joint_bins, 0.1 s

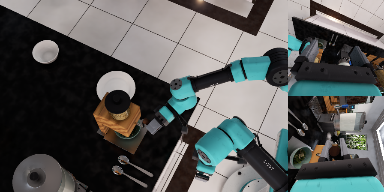R joints -18 39 80 78 32 -24, 724 73 285, 50 84 -24, 5 25 97, 23. L joints -30 12 80 -17 98 29, 493 195 490, 0 0 -100, 0 100 0, 94. Camera 554 505 1648, 16 -38 -91, -95 -32 -4

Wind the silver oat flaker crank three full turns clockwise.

128 128 128 128 128 128 51 128 128 128 128 128 128 255
